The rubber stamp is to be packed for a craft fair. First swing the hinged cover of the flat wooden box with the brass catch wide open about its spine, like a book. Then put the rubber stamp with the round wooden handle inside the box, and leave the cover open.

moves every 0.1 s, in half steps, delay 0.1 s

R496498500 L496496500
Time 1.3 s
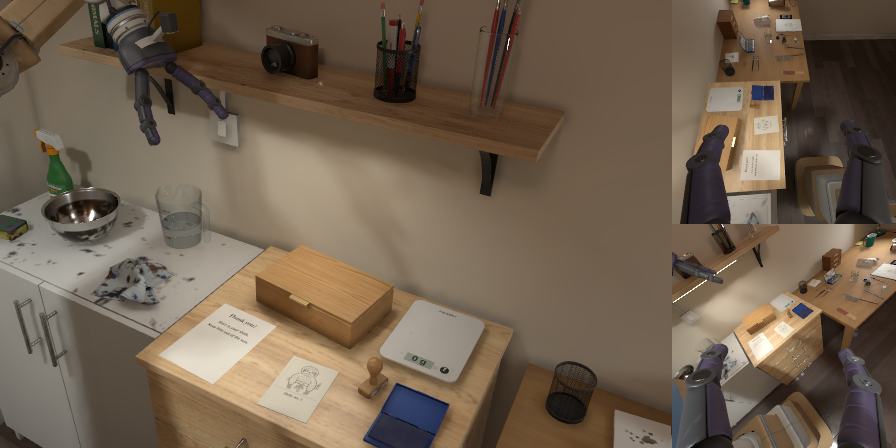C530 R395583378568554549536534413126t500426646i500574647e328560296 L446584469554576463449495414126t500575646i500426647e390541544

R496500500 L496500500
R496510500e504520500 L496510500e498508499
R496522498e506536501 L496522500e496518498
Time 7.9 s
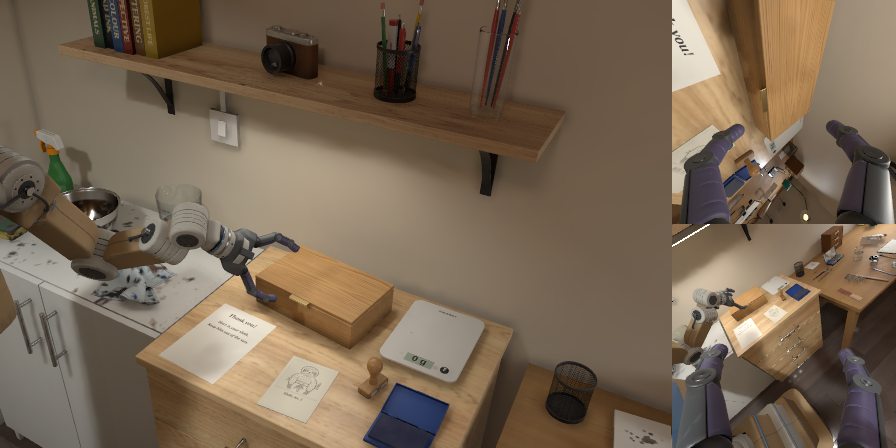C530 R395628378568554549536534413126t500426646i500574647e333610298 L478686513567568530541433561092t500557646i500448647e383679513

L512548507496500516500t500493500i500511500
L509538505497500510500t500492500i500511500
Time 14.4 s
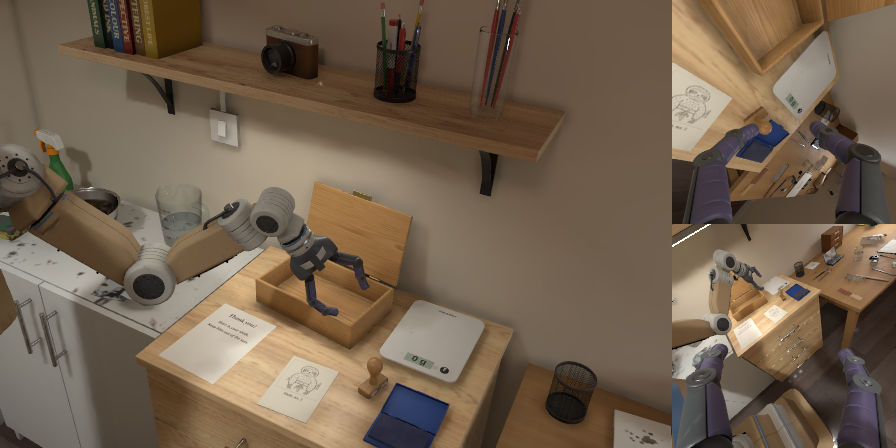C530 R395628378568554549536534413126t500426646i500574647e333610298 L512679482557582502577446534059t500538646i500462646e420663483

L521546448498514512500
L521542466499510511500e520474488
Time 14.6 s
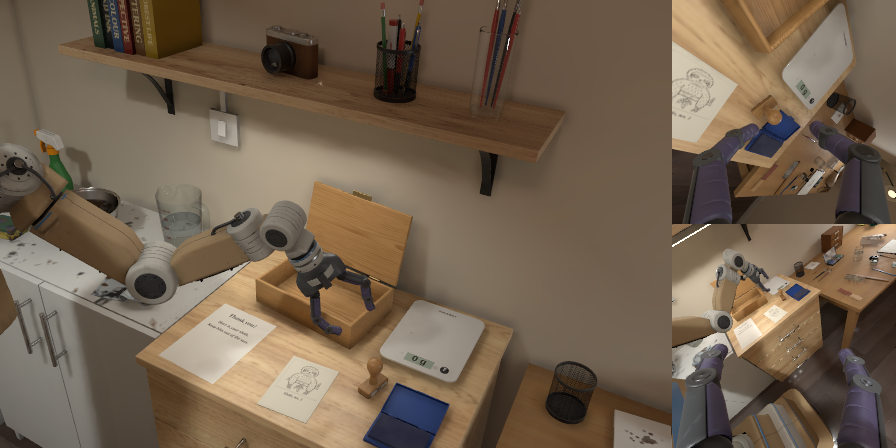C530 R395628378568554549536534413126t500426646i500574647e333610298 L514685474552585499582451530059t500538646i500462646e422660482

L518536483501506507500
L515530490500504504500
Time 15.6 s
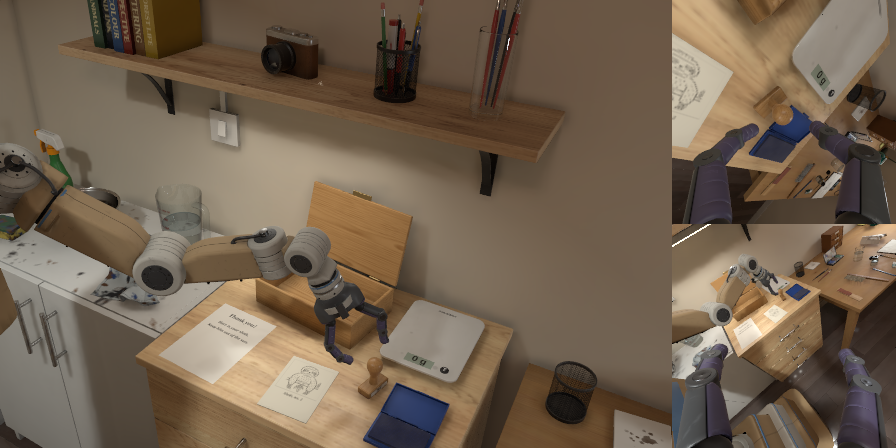C530 R395628378568554550536534413126t500426646i500574647e333610298 L520696470547588496585455526058t500537646i500463646e426655481

L517534498t500495500i500505500
L514530499500500500500t500495500i500505500
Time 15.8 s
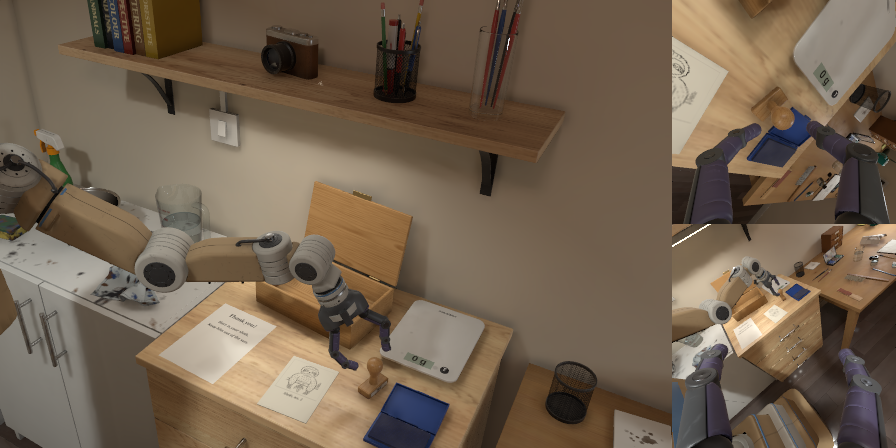C530 R395628378568554549536534413126t500426646i500574647e333610298 L522700470547588496586456526050t500534646i500467647e427652481

L510526499t500495500i500505500
L507516499t500495500i500505500
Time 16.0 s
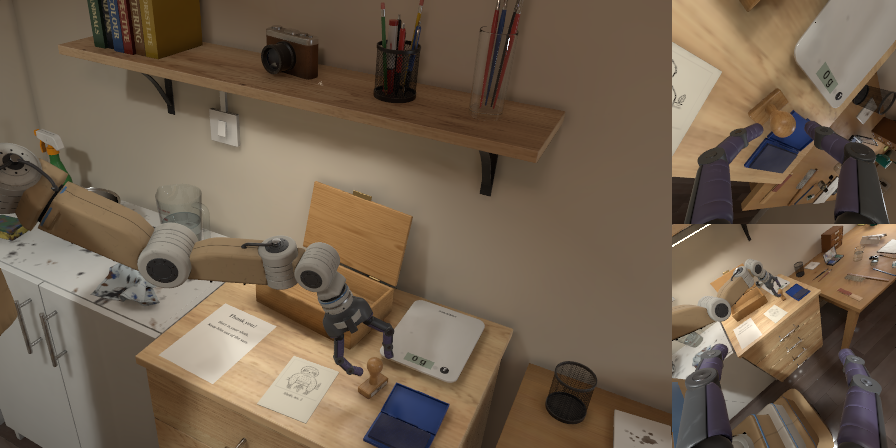C530 R395628378568554549536534413126t500426646i500574647e333610298 L524703469547588496586456526046t500532646i500468647e428651481

Lt500495500i500505500
L497498501t500495500i500505500
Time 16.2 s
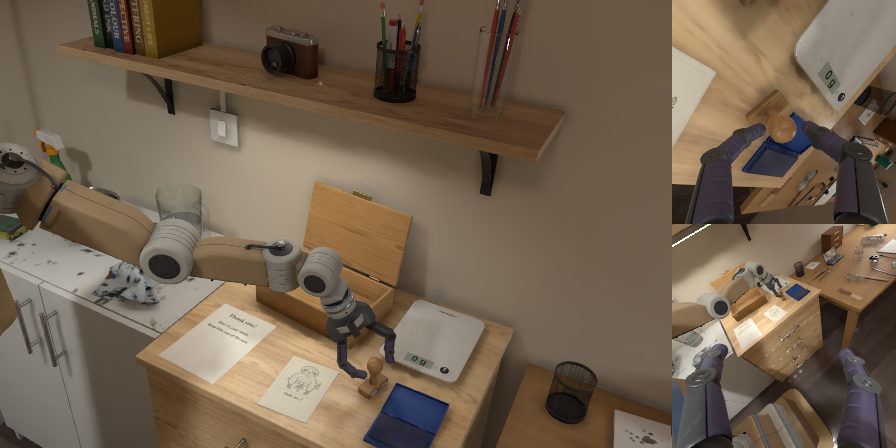C530 R395628378568554549536534413126t500426646i500574647e333610298 L525704469547588496586456526039t500528646i500472647e430648480

Lt500495500i500505500
Lt500495500i500505500
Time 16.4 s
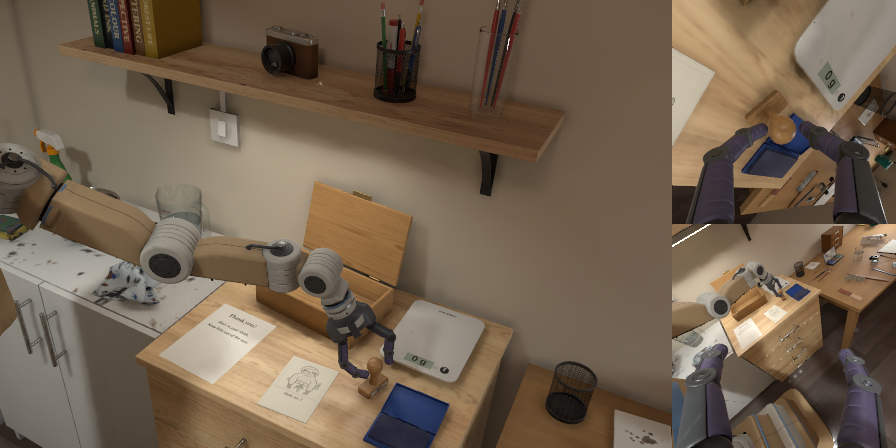C530 R395628378568554550536534413126t500426646i500574647e333610298 L525705470547588496586456526033t500524646i500475647e430648480

Lt500495500i500505500
L494496499t500495500i500505500
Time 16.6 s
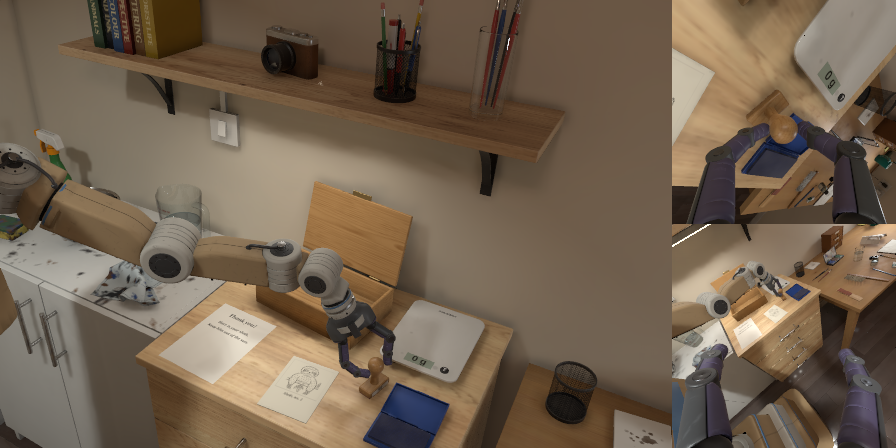C530 R395628378568554550536534413126t500426646i500574647e333610298 L525705470547588496586455526027t500521647i500477647e430648480

Lt500498499i500503499
Lt500495498i500508497
Lt500491496i500514495
Lt500490496i500515495
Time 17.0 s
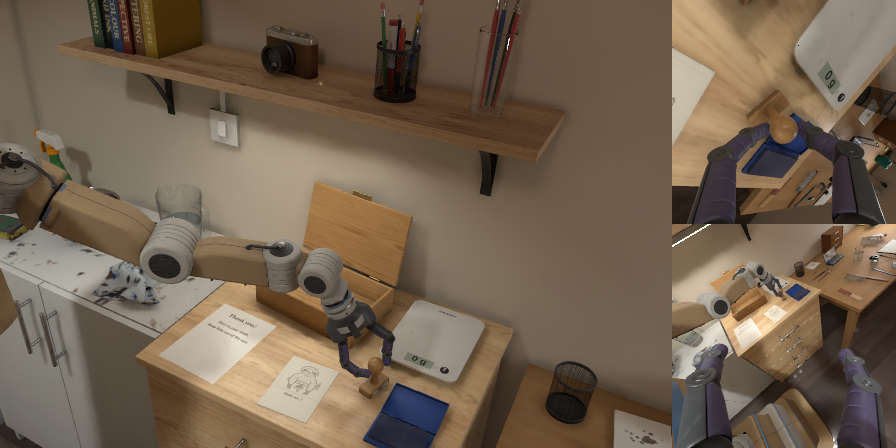C530 R395628378568554550536534413126t500426646i500574647e333610298 L525705469547588496586456526026t500521646i500478646e430648480

L493494501t500490497
hold
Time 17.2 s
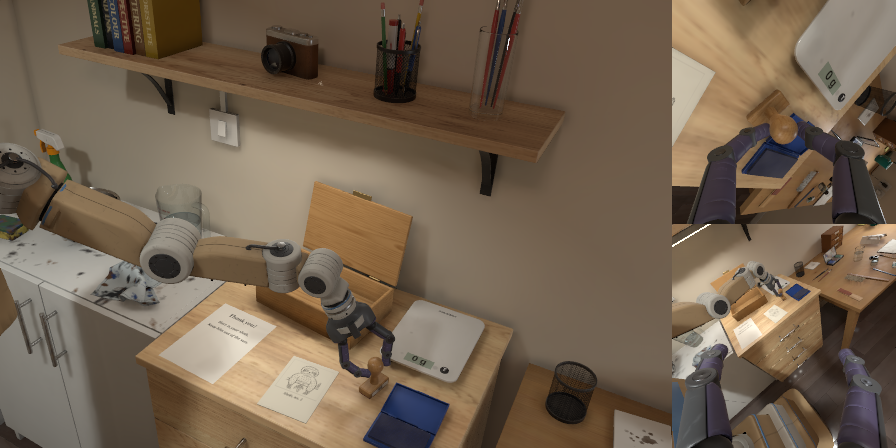C530 R395628378568554550536534413126t500426646i500574647e333610298 L525705469547588496586456526025t500520646i500478646e430648480

hold
hold
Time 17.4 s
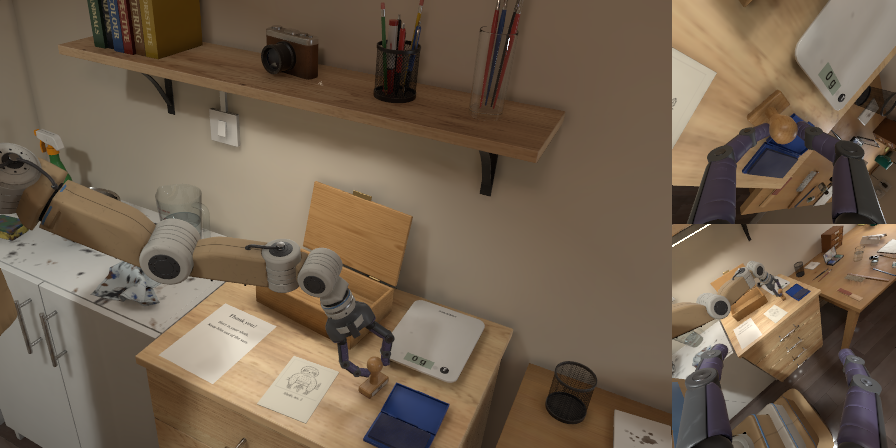C530 R395628378568554550536534413126t500426646i500574647e333610298 L525705470547588496586456526025t500520646i500478646e429649481

L493480505
L490460510
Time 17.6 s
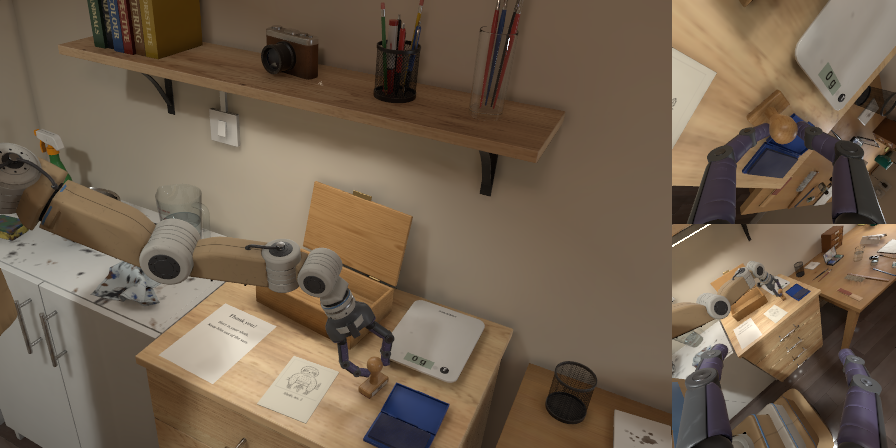C530 R395628378568554550536534413126t500426646i500574647e333610298 L525705470547588496586456526025t500520646i500478646e429649481

L487438520500496500500
L484420530500490500500
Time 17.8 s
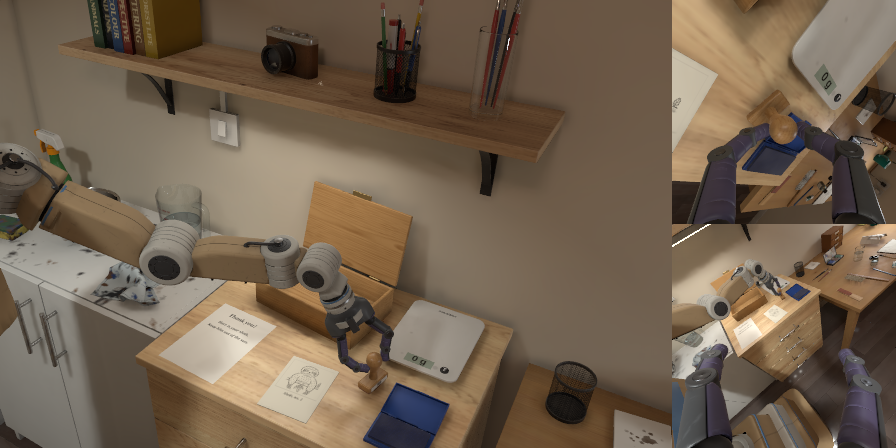C530 R395628378568554550536534413126t500426646i500574647e333610298 L524701471547588496586455526025t500520646i500478646e429650482

L477416547502486501500
L471422562499482502500
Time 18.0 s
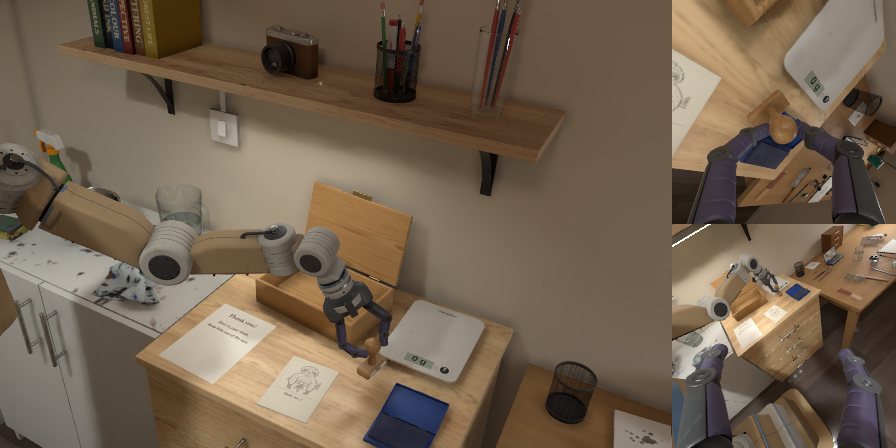C530 R395628378568554550536534413126t500426646i500574647e333610298 L523693474547588498585455529025t500520646i500478646e428651483

L466440579499480502500
L461464593499480502500
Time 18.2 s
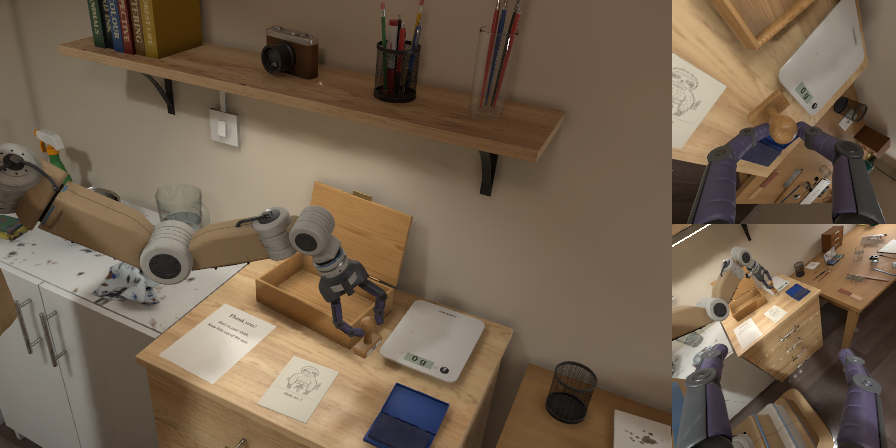C530 R395628378568554550536534413126t500426646i500574647e333610298 L520683482547588502582455536025t500520646i500478646e427653486

L459482601502482501500
L456492601502482501500
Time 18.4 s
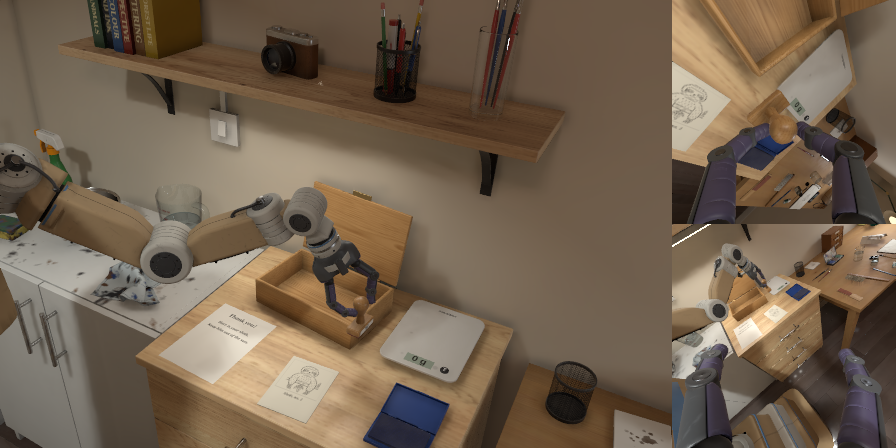C530 R395628378568554550536534413126t500426646i500574647e333610298 L516681493547588505579456542025t500520646i500478646e425655490

L456496601502480501500
L457496600500480500500
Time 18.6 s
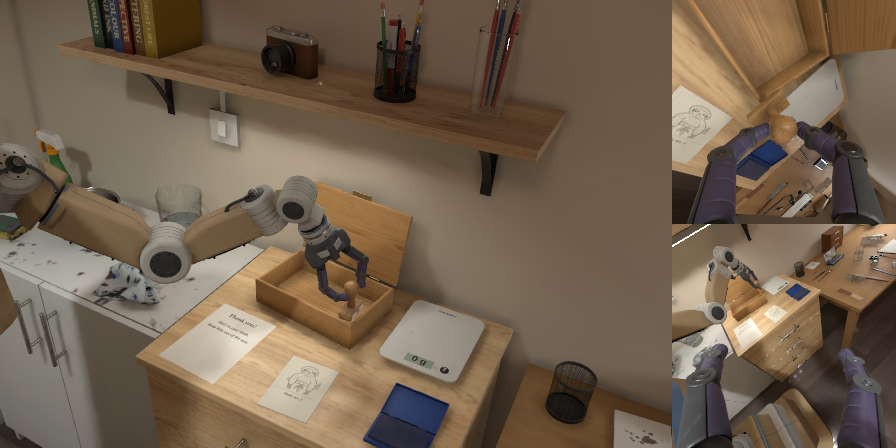C530 R395628378568554550536534413126t500426646i500574647e333610298 L512681501547588507577455545025t500520646i500478646e424657491

L459496601500480500500
L460496599502480501500
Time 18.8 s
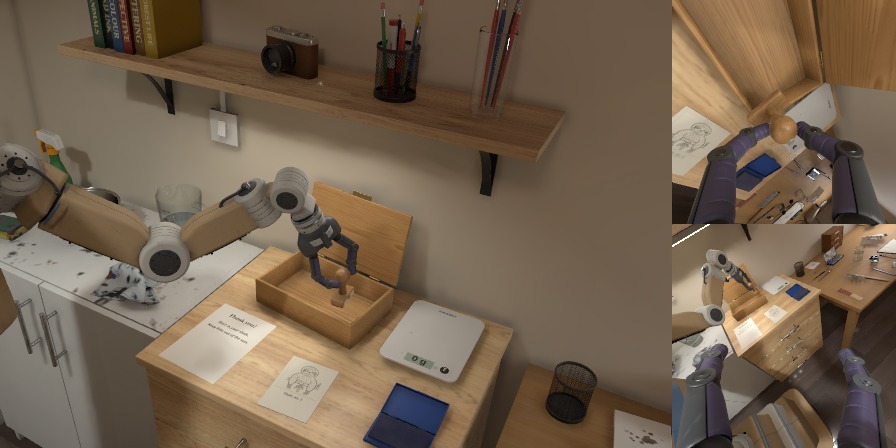C530 R395628378568554550536534413126t500426646i500574647e333610297 L507681515546588511573456552025t500520646i500478646e421659497

L463500585502482501500
L468506571502486501500
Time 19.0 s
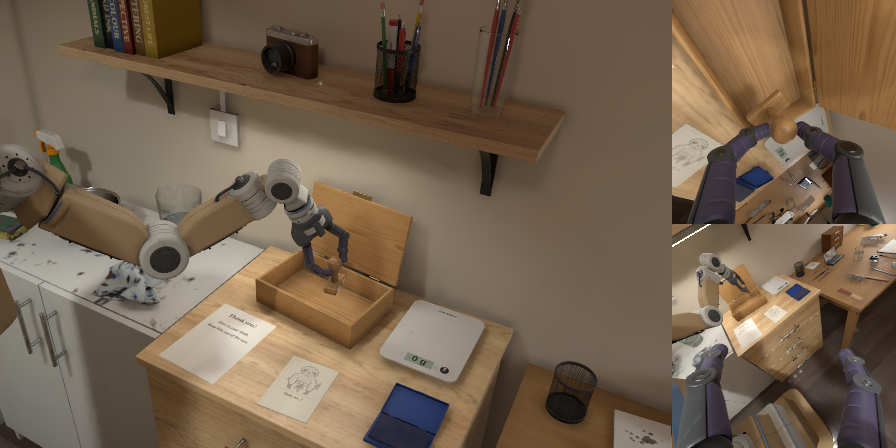C530 R395628378568554550536534413126t500426646i500574647e333610297 L503681525545588515569455557025t500520646i500478646e420660500

L476514553502490501500
L482520538500494500500
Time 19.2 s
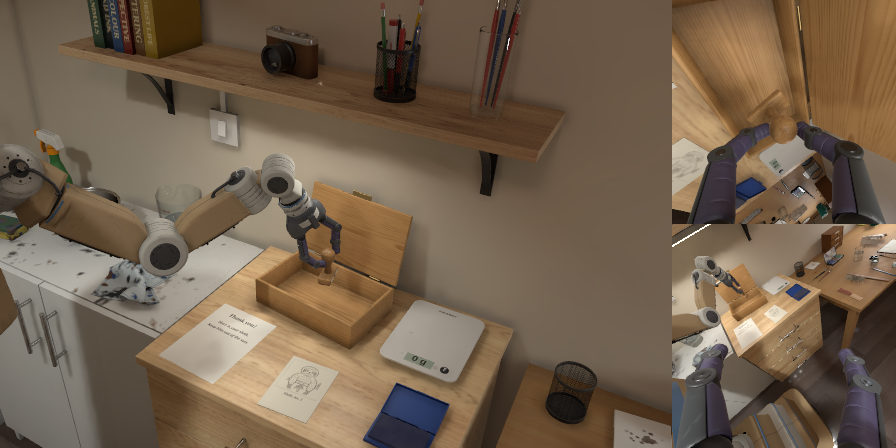C530 R395628378568554550536534413126t500426646i500574647e333610297 L501682532544588517566456560025t500520646i500478646e418660503

L487518525500496500500
L491514513
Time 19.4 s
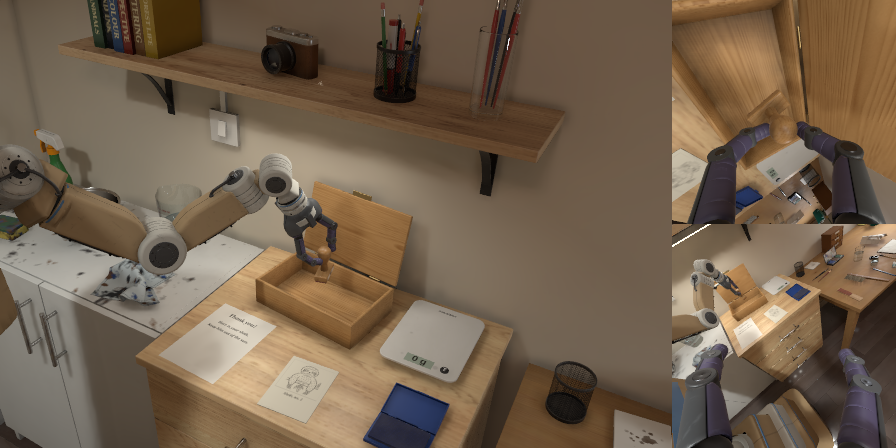C530 R395628378568554550536534413126t500426646i500574647e333610297 L499685536544588517565456562025t500520646i500478646e417661504

L494506506
hold
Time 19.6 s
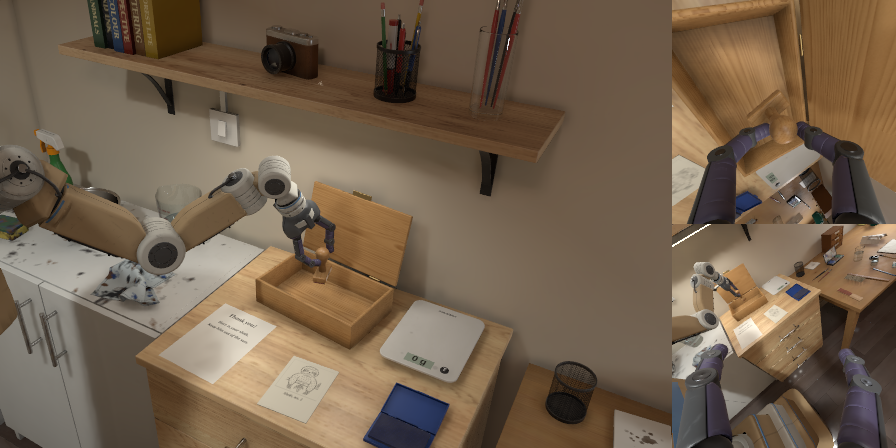C530 R395628378568554550536534413126t500426646i500574647e333610297 L499686537543588518565456562025t500520646i500478646e416662505

hold
L496496498
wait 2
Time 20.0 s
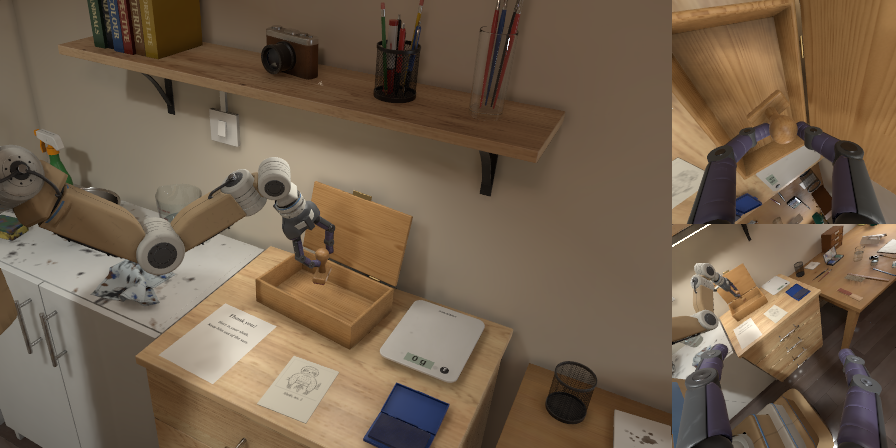C530 R395628378568554549536534413126t500426646i500574647e333610297 L499687537543588518565456562025t500520646i500478646e416662505

L498498499
hold
L498496499
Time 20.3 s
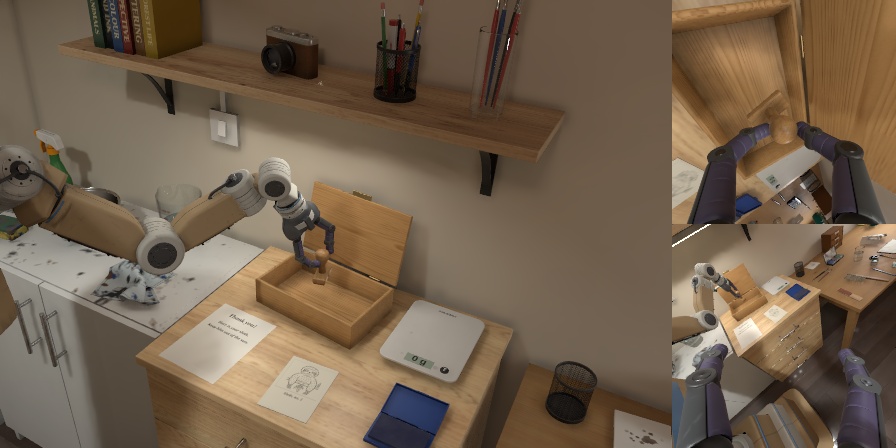C530 R395628378568554549536534413126t500426646i500574647e333610297 L499687537543588518565456562025t500520646i500478646e416662505

hold
hold
L496520498
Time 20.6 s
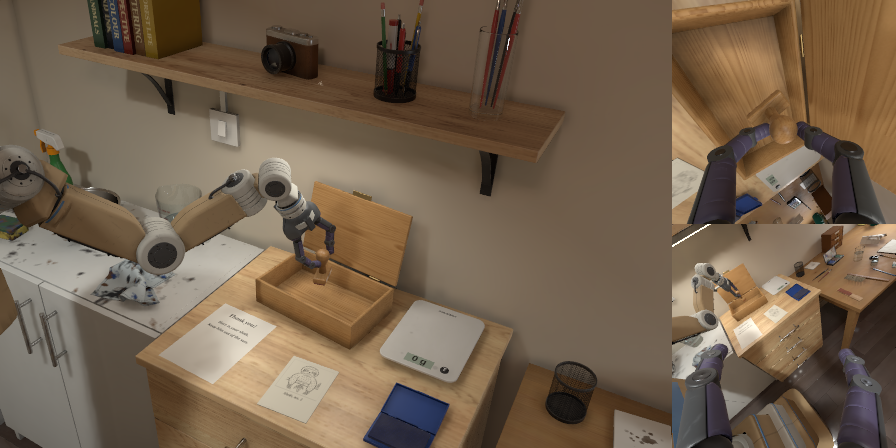C530 R395628378568554550536534413126t500426646i500574647e333610297 L499687537543588518565456562025t500520646i500478646e416662505

L496542498
L496550500
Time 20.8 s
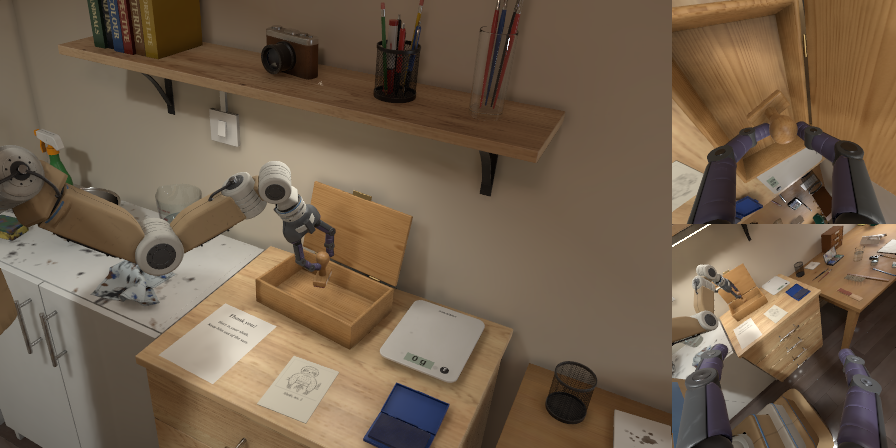C530 R395628378568554550536534413126t500426646i500574647e333610297 L499690537543588518565456562025t500520646i500478646e416662505

L496542500
L496534500
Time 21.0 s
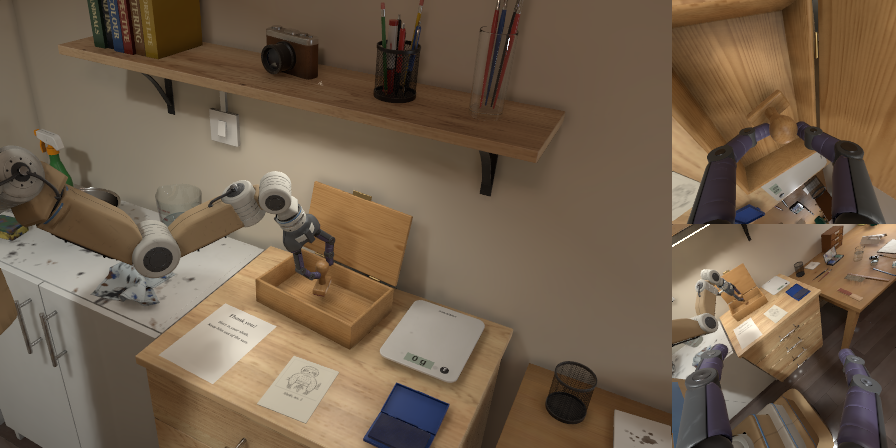C530 R395628378568554550536534413126t500426646i500574647e333610297 L499696537543589518565456562025t500520646i500478646e414664505

L496524500
L496516500
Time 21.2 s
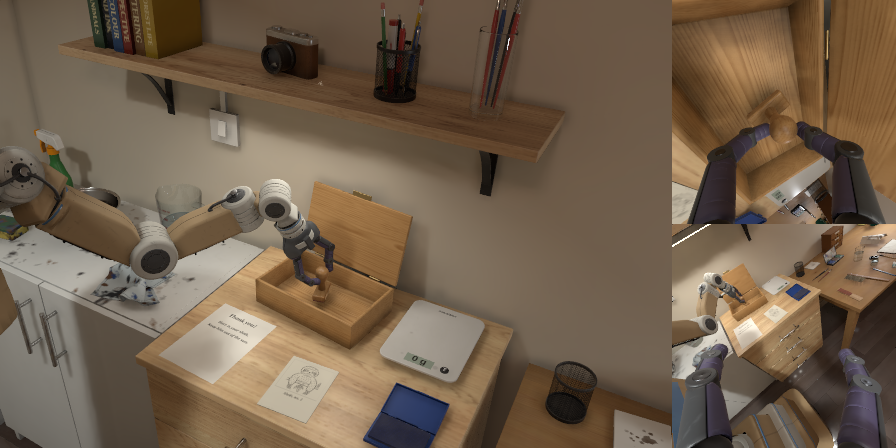C530 R395628378568554550536534413126t500426646i500574647e333610297 L499700537543588518565456562025t500520646i500478646e412666506

L496508498
L496502498
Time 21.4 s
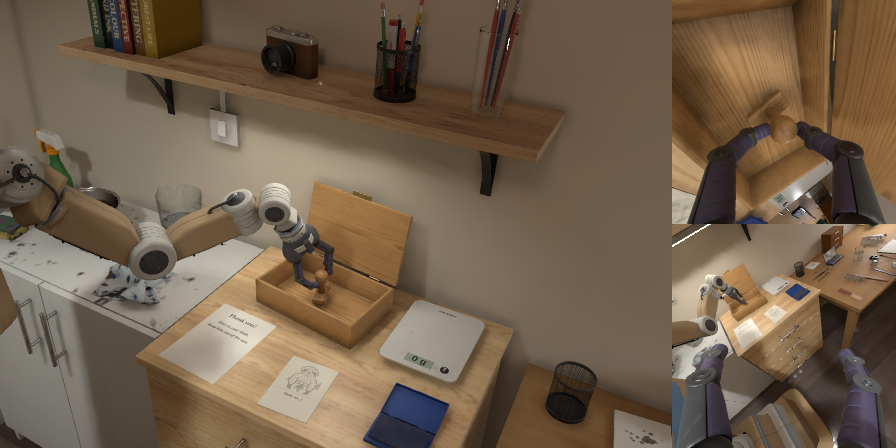C530 R395628378568554550536534413126t500426646i500574647e333610297 L499702537543588518565456562025t500520646i500478646e411666506

hold
hold
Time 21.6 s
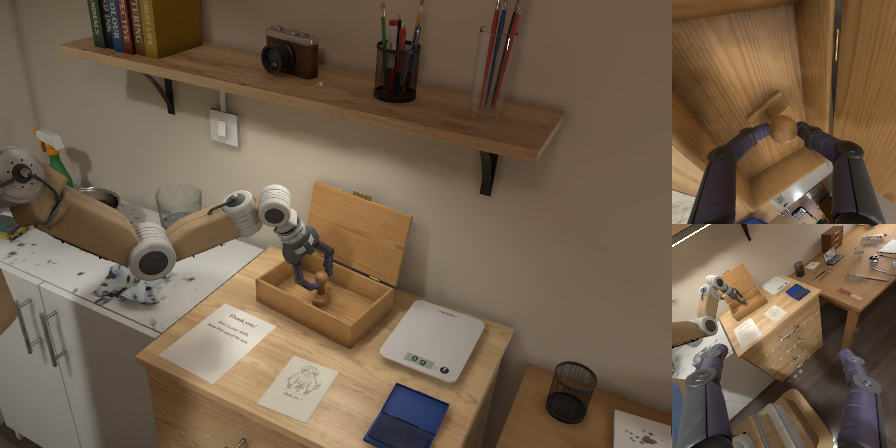C530 R395628378568554550536534413126t500426646i500574647e333610297 L499702537543588518565456562025t500520646i500478646e411666506

hold
L498498499t500495499i500508498
Lt500501500i500501500
Lt500502500i500498500
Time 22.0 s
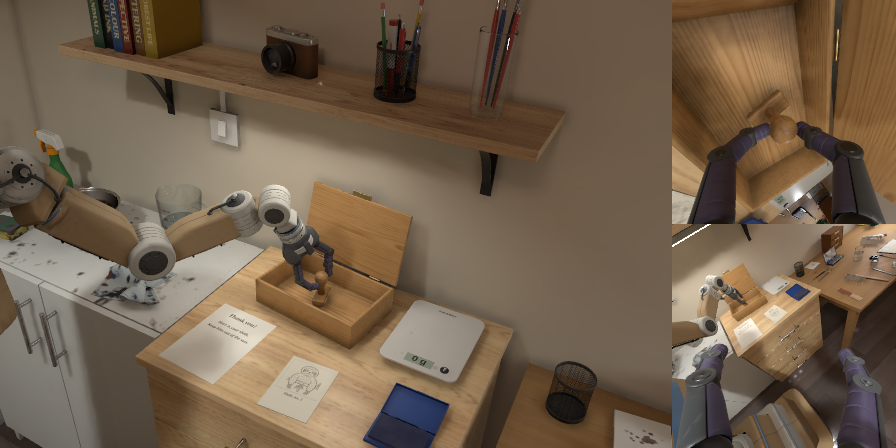C530 R395628378568554549536534413126t500426646i500574647e333610297 L499702537543588518565456562025t500520646i500478646e411666506

Lt500504500i500496500
Lt500511500i500489500
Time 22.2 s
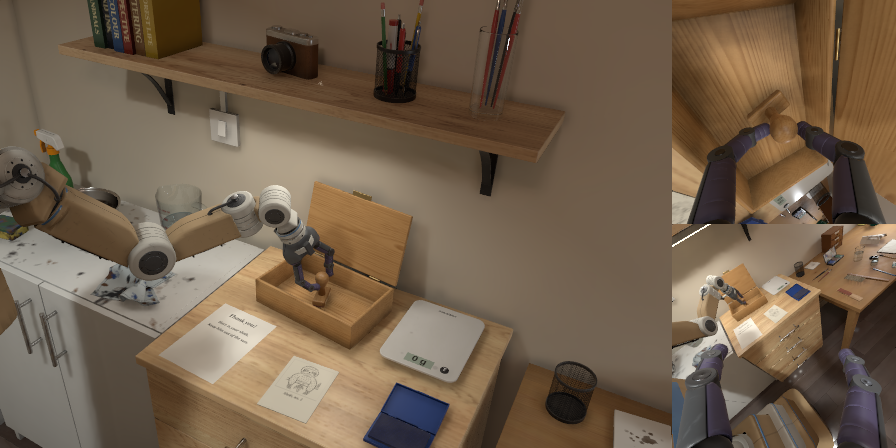C530 R395628378568554550536534413126t500426646i500574647e333610297 L499702537543588518565456562029t500522646i500477647e411666506

L494494499t500520500i500481500
L488480496t500516500i500485500
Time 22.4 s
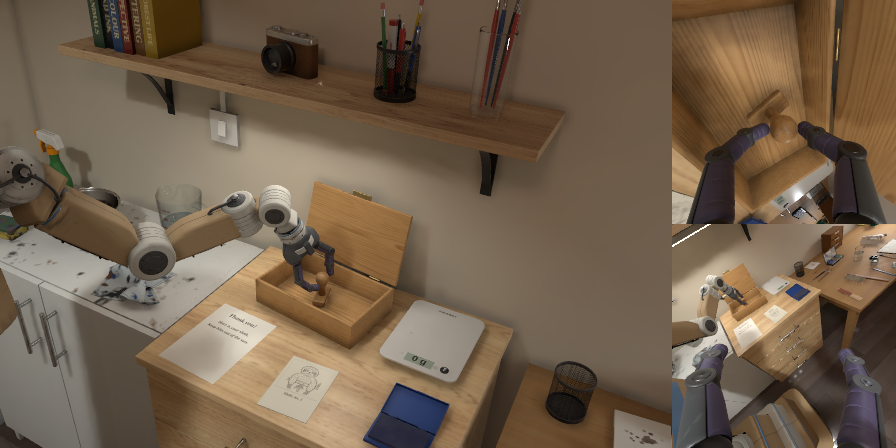C530 R395628378568554550536534413126t500426646i500574647e333610297 L499702537543588518565456562041t500529646i500471647e411666506

L480460491i500491500
L469438486502500496500
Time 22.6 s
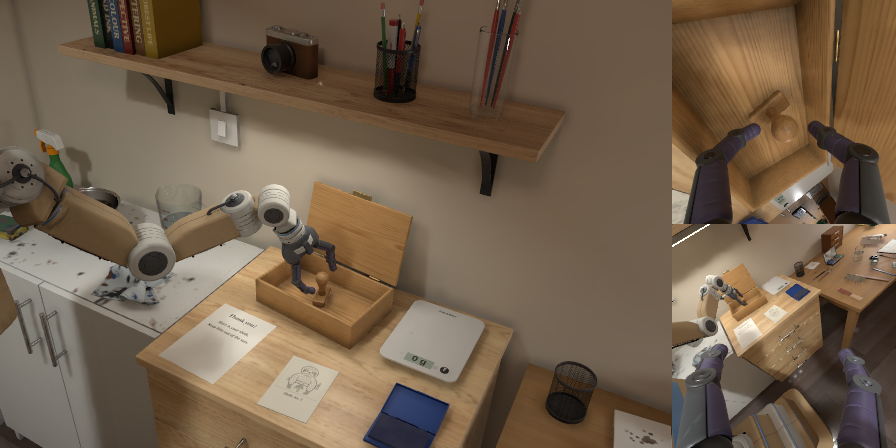C530 R395628378568554549536534413126t500426646i500574647e333610297 L497700537543588518565456562063t500540646i500461647e411667505

L458426482503500495500
L448424479503500490500
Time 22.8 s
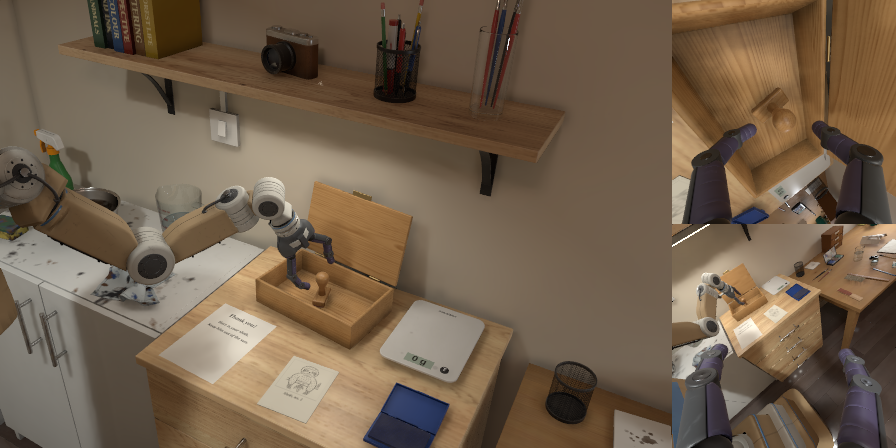C530 R395628378568554549536534413126t500426646i500574647e333610297 L494693535545587519564454561065t500541646i500459647e410669501

L443430478505500487500
L445442479504500488500
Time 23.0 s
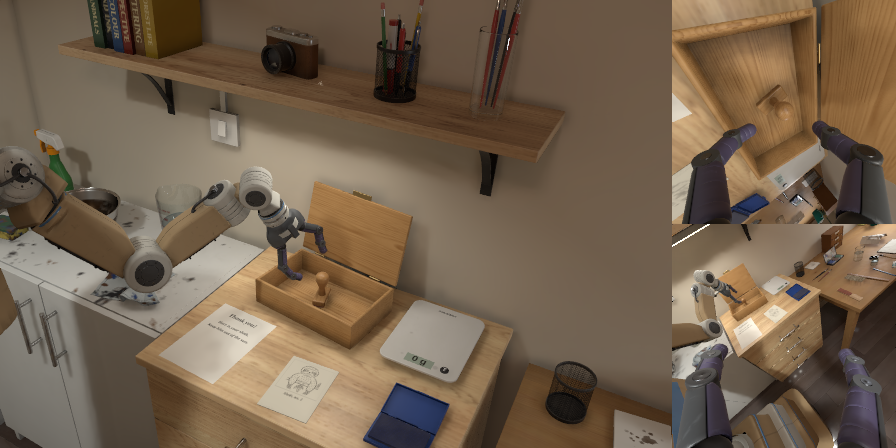C530 R395628378568554550536534413126t500426646i500574647e333610297 L489686533549585520562450561065t500541646i500459647e409672495

L453456481504500493500
L463468484e495508477
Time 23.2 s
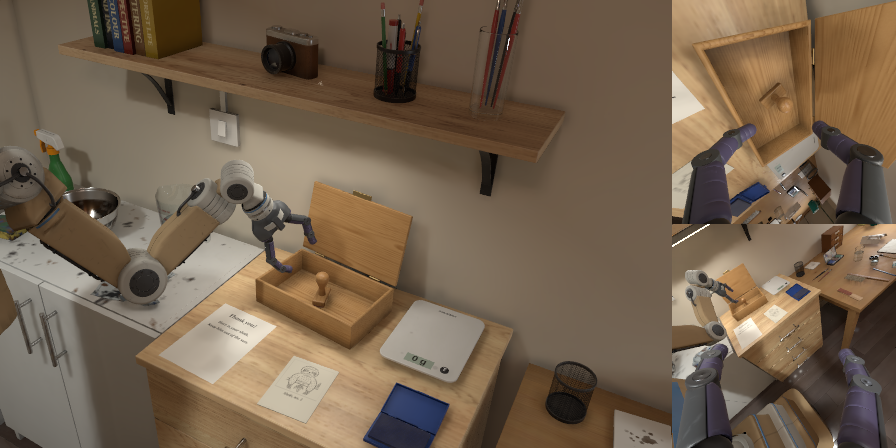C530 R395628378568554550536534413126t500426646i500574647e333610298 L483680531552583521560447560065t500541646i500459647e409673491

L470474488
L478482490
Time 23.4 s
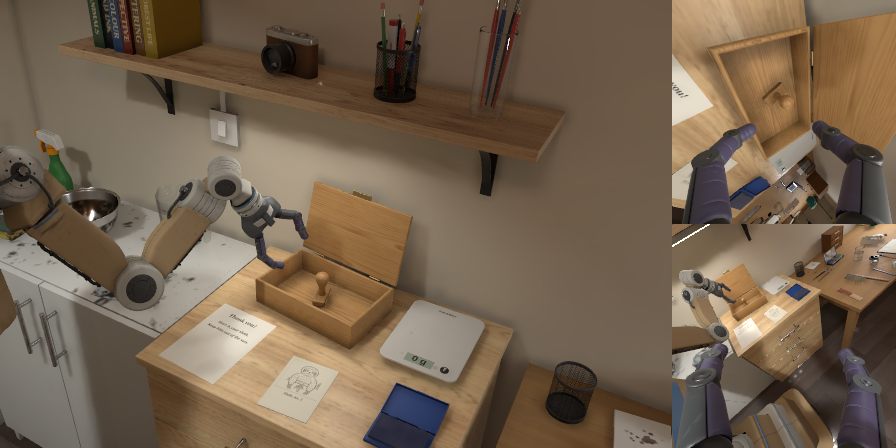C530 R395628378568554550536534413126t500426646i500574647e333610298 L480678530553582522559446559065t500541646i500459647e408674489

L485486494
L490492497
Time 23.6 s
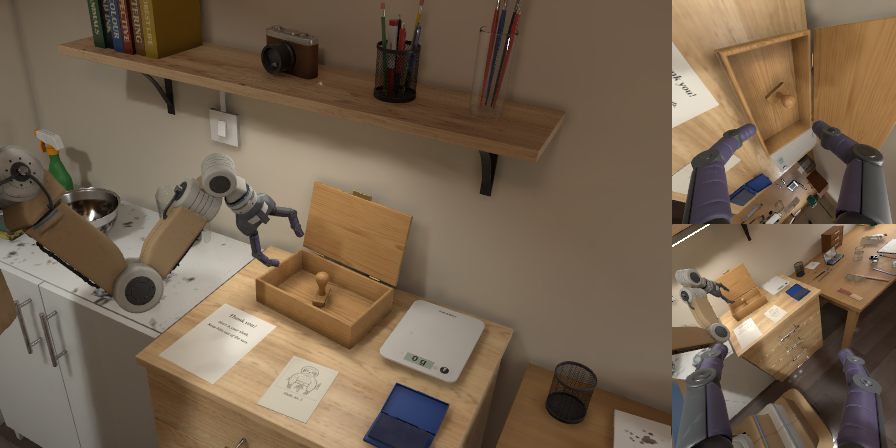C530 R395628378568554550536534413126t500426646i500574647e333610298 L478676529553582522560446559065t500541646i500459647e409673488

hold
hold
